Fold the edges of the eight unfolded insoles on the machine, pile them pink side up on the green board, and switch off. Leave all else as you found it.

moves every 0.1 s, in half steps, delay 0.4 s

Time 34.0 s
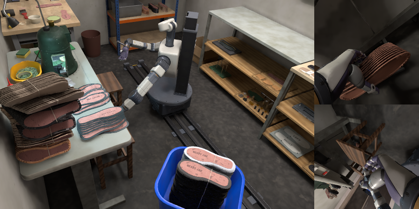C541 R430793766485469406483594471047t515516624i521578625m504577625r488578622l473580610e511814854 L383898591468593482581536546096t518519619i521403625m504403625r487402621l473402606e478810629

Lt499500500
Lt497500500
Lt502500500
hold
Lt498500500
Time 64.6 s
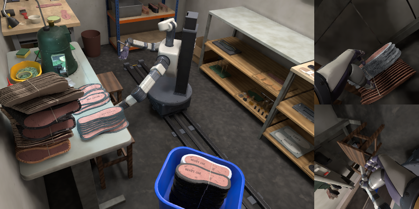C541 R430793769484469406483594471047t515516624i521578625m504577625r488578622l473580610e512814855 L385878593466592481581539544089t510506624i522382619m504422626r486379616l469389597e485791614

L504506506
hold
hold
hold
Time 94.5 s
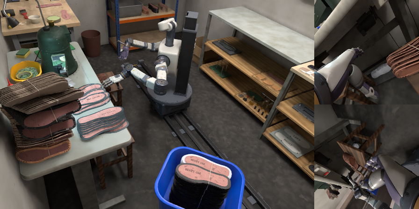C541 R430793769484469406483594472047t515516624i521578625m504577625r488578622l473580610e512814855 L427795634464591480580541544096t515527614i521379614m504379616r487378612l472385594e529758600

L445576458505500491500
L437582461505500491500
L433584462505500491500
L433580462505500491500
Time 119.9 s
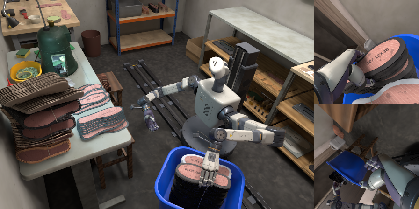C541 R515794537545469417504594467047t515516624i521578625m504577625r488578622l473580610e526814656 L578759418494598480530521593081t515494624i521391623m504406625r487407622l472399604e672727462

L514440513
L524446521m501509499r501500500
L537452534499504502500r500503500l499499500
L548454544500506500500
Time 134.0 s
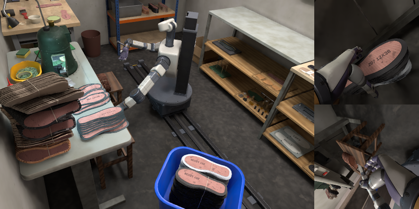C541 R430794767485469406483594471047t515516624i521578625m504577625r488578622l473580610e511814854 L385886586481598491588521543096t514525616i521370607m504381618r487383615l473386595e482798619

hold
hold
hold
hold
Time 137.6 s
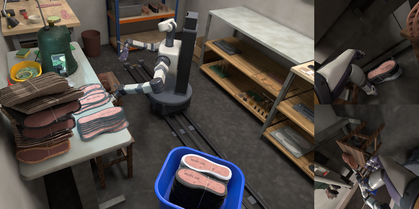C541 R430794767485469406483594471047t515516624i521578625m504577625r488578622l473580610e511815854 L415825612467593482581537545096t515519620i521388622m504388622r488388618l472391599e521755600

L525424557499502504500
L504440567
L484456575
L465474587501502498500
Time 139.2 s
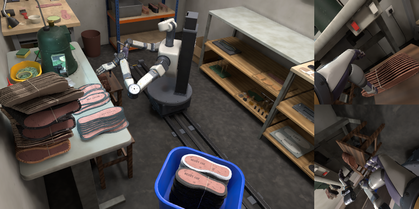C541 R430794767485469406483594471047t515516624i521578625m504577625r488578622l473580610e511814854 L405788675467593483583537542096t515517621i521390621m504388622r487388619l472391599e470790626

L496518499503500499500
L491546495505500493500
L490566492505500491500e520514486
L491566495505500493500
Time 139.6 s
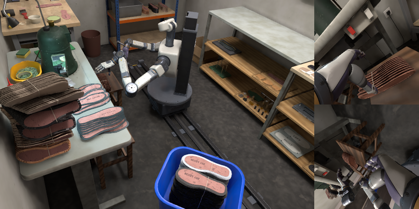C541 R430794767485469406483594471047t515516624i521578625m504577625r488578622l473580610e511814854 L404788676467593483583537542096t515517621i521390621m504388622r487388619l472391599e469790626

L496554499
L498544499501500498500
L500540500
L500538500
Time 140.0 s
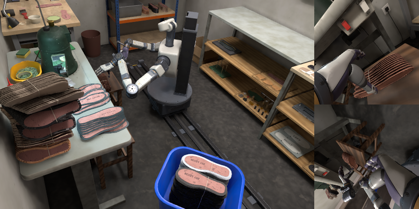C541 R430794767485469406483594471047t515516624i521578625m504577625r488578622l473580610e511814854 L402798675471595485584532543096t515517621i521390621m504388622r487388619l472391599e473793624

L500530500
hold
L500504500
L500500500
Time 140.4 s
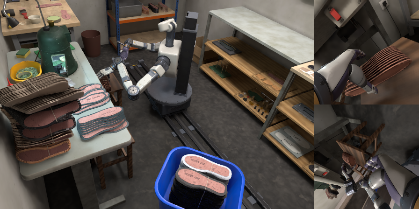C541 R430794767485469406483594471047t515516624i521578625m504577625r488578622l473580610e511814854 L402806675472595486585531543096t515517621i521390621m504388622r487388619l472391599e474795623

hold
Lt500496502i500503503m500505503r500504503l500507505
Lt500495503
Lt500495502i500504502m500505502r500505502
Lt500495502i500504502m500506501r500507501
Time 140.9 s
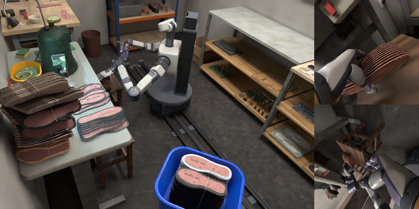C541 R430794767485469406483594471047t515516624i521578625m504577625r488578622l473580610e511814854 L402810675472595486585531543096t515517621i521390621m504388622r487388619l472391599e476796623

Lt500499500i500504502m500505500
Lt500501500m500505500r500505500
Li500503501m500505500r500505500l499497498
Li500505501m500505500r500505500
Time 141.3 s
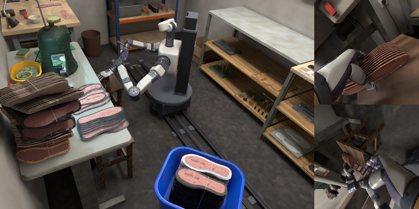C541 R430794767485469406483594471047t515516624i521578625m504577625r488578622l473580610e511814854 L402810675472595486585531543096t515513623i521393623m504394625r488393621l472398603e476796623

Lm500505500r500505500
Li500504500m500505500r500505500l500497498
Li501503499m500505500r500505500
Li501503499m500505500r500505500
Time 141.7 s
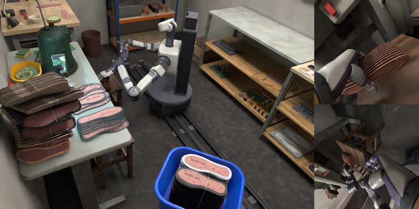C541 R430794767485469406483594471047t515516624i521578625m504577625r488578622l473580610e511814854 L402810675472595486585531543096t515513623i521398625m504401625r488401622l472396603e476796623

Li500504500m500505500r500505500
Li500506500m500505500r500505500
Li500506500m500505500r500505500
Li500505500m500505500r500505500
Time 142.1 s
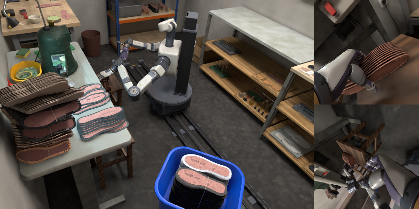C541 R430794767485469406483594471047t515516624i521578625m504577625r488578622l473580610e511814854 L402810675472595486585531543092t515513623i521405625m504408625r488408622l472393600e476796623

Li500505500m500505500r499500500
Li500506500m500505500r500499500
Li500505500m499500500
Lt500499500i500501500
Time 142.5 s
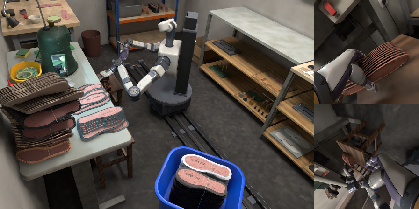C541 R430794767485469406483594471047t515516624i521578625m504577625r488578622l473580610e511814854 L402810675472595486585531543086t515513623i521411625m504413625r488412622l472393600e476796623

Lt500486503i500506500m500503499r500502500
Lt500473505i500513499m500508499r500503500l500501501
Lt501466503i499518498m501510498r500505500
Lt501473502i499519498m500511498r500505500
Lt501472501i499524496m500516497l500502502
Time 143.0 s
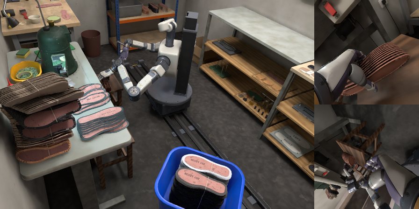C541 R430794767485469406483594471047t515516624i521578625m504577625r488578622l473580610e511814854 L402810675472595486585531543083t515513623i521415625m504415625r488412622l472393600e476796623

hold
Lt500473501l500503502
Lr500505500l500502501
L501486498500500500500
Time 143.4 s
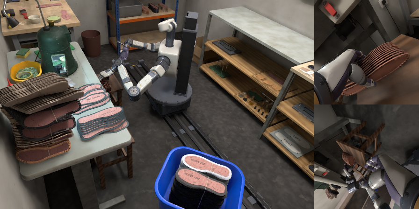C541 R430794767485469406483594471047t515516624i521578625m504577625r488578622l473580610e511814854 L402809675472595486585531543070t515501626i521415625m504416625r487414622l472394601e476796623

L503462497499498504500
L508442490498498506500m501515497r501505500l500498499
L516440478498500506500
L525452460498500506500
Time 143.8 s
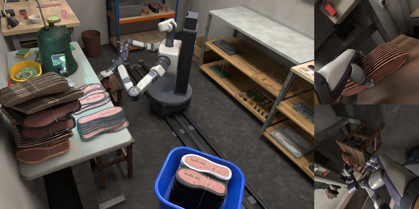C541 R430794767485469406483594471047t515516624i521578625m504577625r488578622l473580610e511814854 L402809675472595486585532543070t515501626i520416625m503417625r487414622l472398604e476796623

L535468442498498506500t498473502e553458446
L545482427l500501501
L550490416499498504500
L554494411497498503500
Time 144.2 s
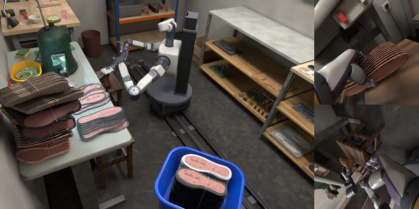C541 R429794767485469406483594471047t515516624i521578625m504577625r488578622l473580610e511814854 L404800672469594484583535543070t516501626i520416625m504417626r488415622l472396603e476793622

L556494412497498503500
L556492412499498504500
L557494410499498504500
L555494409499498504500e635356507
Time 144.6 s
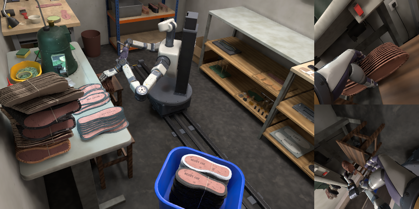C541 R429794767485469406483594471047t515516624i521578625m504577625r488578622l473580610e511814854 L414797655466592482582538543071t515502626i520416625m504416626r488414622l472397603e497778605

L552496410499498504500
L544502416t499474502i501524497r500505499l500499499
L529514423
L507532432
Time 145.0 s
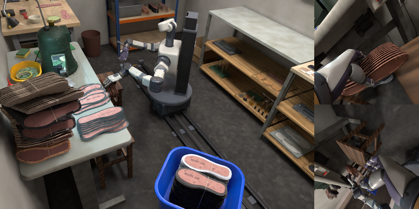C541 R430794767485469406483594471047t515516624i521578625m504577625r488578622l473580610e511814854 L424796639464591481580541543071t515502626i520416625m504416626r488414622l472397603e517754601

L486550444l500497499
L467564455501500498500
L454572463
L446576466501502498500
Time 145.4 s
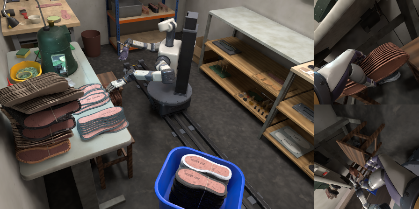C541 R430794767485469406483594471047t515516624i521578625m504577625r488578622l473580610e511814854 L431798623463591480579542544071t515502626i521415626m504416626r488413622l472397602e537738605

L444580468501502496500l500501501
L442580467
L444578468501500498500
L444578468501502498500l500502501
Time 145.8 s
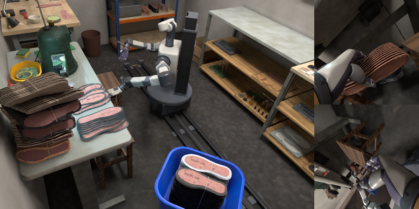C541 R430794767485469406483594471047t515516624i521578625m504577625r488578622l473580610e511814854 L424811614464591481580541544071t515502626i521415626m504416626r488413622l472394601e533743603

L442578465501502496500
L440576464l500502501
L441572463501500498500t500475501i499524496l499503502
L436568459
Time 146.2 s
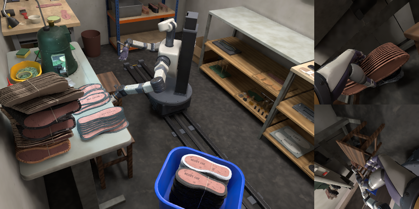C541 R430794767485469406483594471047t515516624i521578625m504577625r488578622l473580610e511814854 L413828607466592482582538543071t515502626i521415626m504416626r488413622l472395602e521754600

L433562455500500500500l500502501
L435556456
L440552460
L450548468
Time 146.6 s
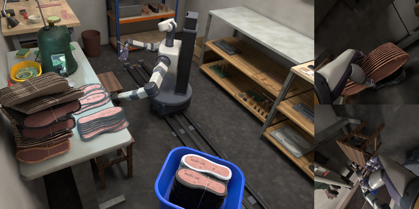C541 R429794767485469406483594471047t515516624i521578625m504577625r488578622l473580610e511814854 L401844600468593484583536543070t515501626i521416626m504416626r488414622l472401605e510767601

L462548476
L476544483
L486544491
L495534496
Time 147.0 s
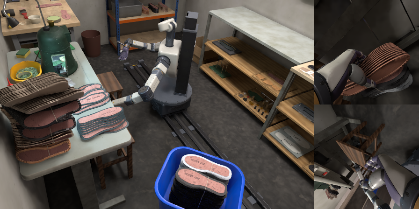C541 R429794767485469406483594471047t515516624i521578625m504577625r488578622l473580610e511814854 L387858591468593484583536542070t515502625i521417626m504418626r488415622l473402606e497783606

hold
L500500500
L500496500
hold
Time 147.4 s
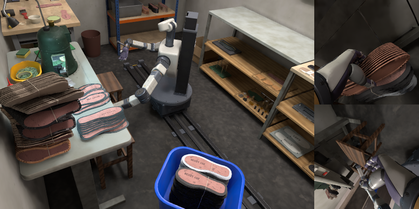C541 R429794767485469406483594471047t515516624i521578625m504577625r488578622l473580610e511814854 L384866589468593484583536542070t515502625i521417626m504418626r488415622l473402606e493789609

hold
L500502500
L500506500
L500510500
L500508500t501474502i500522497m500513497r500505500l500501500
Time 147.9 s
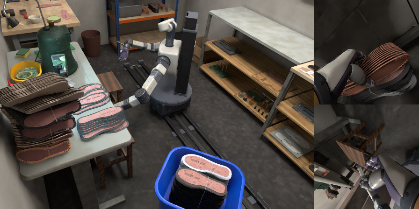C541 R429794767485469406483594471047t515516624i521578625m504577625r488578622l473580610e511814854 L384867589468593484583536543070t515502625i521417626m504418626r488415622l473402606e492791610

L501510503
L501512503
L502516501t500475502l500511504
L500496500
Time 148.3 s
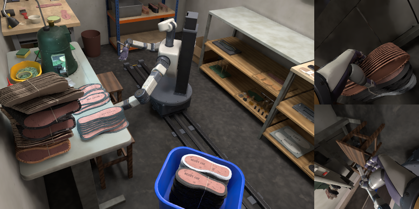C541 R430794767485469406483594471047t515516624i521578625m504577625r488578622l473580610e511814854 L384869589468593484583536543070t515502625i521417626m504418626r488415622l473402606e492792611

hold
Lt500474502l500502501
hold
hold
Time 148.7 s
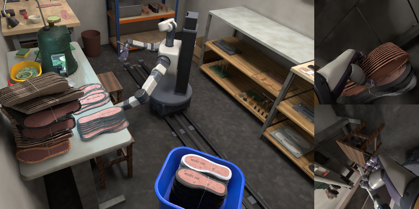C541 R430794767485469406483594471047t515516624i521578625m504577625r488578622l473580610e511814854 L384870589467593483583537543070t515503625i521417626m504418626r487415622l473406607e492793611

Ll500501500
hold
hold
hold
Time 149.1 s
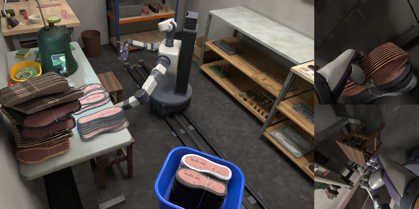C541 R430794767485469406483594471047t515516624i521578625m504577625r488578622l473580610e511814854 L384869589467593483583537543071t516503625i521417626m504418626r487415622l472410609e492793611

hold
L502502501t499487502i500511499m500506499r500502500
L502504501t499500500i500501500m500501500r500499500
L504506501t500502500i500498500m500498500r500498500l500498499
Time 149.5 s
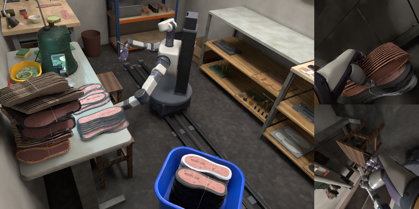C541 R430794767485469406483594471047t515516624i521578625m504577625r488578622l473580610e511814854 L384869589468593483583537543071t516503625i521417626m504418626r487416622l473411609e492793611

Lt500503500i500496500m500496500r500496500l500496499
L502504501t500506498i500484500m500486500r500484500l499488495
Lt499517492i500469493m500468495r500479498l498480490
Lt499527483i500473491m500469492r500477494l499478486
Lt497518489i500485493m500482493r500484494l500488492
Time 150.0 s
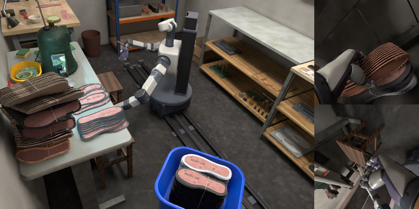C541 R430794767485469406483594471047t515516624i521578625m504577625r488578622l473580610e511814854 L385870589467593483583537542078t516508624i521415626m504416626r487414622l473410609e492793611

Lt500503497i500497497m500496497r500490496
Lt500495503r500496498l500498499
Lt502493505
Lt502496503
